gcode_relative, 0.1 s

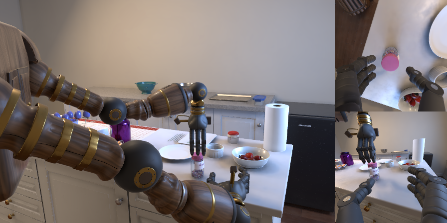R 721 91 101, 42 91 1, 91 -42 0, 75, tips 0 -48 145, 23 45 147, 0 46 147, -23 46 147. L 709 309 129, -1 -3 -100, 41 91 -3, 69, tips 0 44 145, 23 -43 146, 0 -43 146, -23 -43 147. Camera 285 -648 540, 29 93 -24, 95 -31 -3

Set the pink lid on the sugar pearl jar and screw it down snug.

T1 G91 G1 X0.3 Y-0.3 Z-0.2 A0.0 B0.0 C0.0 S75.9
T2 G91 G1 X0.8 Y-1.0 Z12.9 A0.0 B0.0 C0.0 S69.7
